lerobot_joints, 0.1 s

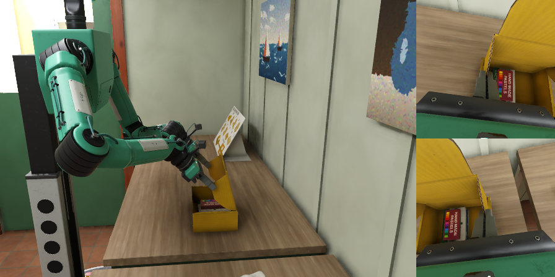R joints 30 56 -67 116 5 -58 73, 544 -273 184, 70 2 -72, 4 -100 1, 2. L joints 18 4 -55 99 -19 -80 54, 546 -49 183, 70 -2 -72, -4 -100 0, 2. Torso joints 869. Base. Camera 433 -1350 668, 9 96 -27, 100 -9 -1
{"right_j1.pos": 29.5, "right_j2.pos": 56.3, "right_j3.pos": -67.4, "right_j4.pos": 116.5, "right_j5.pos": 5.3, "right_j6.pos": -57.9, "right_j7.pos": 73.2, "right_grip.pos": 2, "left_j1.pos": 17.9, "left_j2.pos": 4.1, "left_j3.pos": -55.3, "left_j4.pos": 99.2, "left_j5.pos": -18.7, "left_j6.pos": -79.8, "left_j7.pos": 54.5, "left_grip.pos": 2, "t1.pos": 869.3, "forward.pos": 0.0, "left.pos": 0.0, "turn_left.pos": 0.0}

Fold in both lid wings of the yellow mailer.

{"right_j1.pos": 23.3, "right_j2.pos": 53.7, "right_j3.pos": -66.4, "right_j4.pos": 116.1, "right_j5.pos": -9.4, "right_j6.pos": -59.9, "right_j7.pos": 83.8, "right_grip.pos": 0, "left_j1.pos": 14.6, "left_j2.pos": 3.1, "left_j3.pos": -58.2, "left_j4.pos": 96.7, "left_j5.pos": -30.9, "left_j6.pos": -76.7, "left_j7.pos": 64.1, "left_grip.pos": 0, "t1.pos": 869.5, "forward.pos": 0.0, "left.pos": 0.0, "turn_left.pos": 0.0}
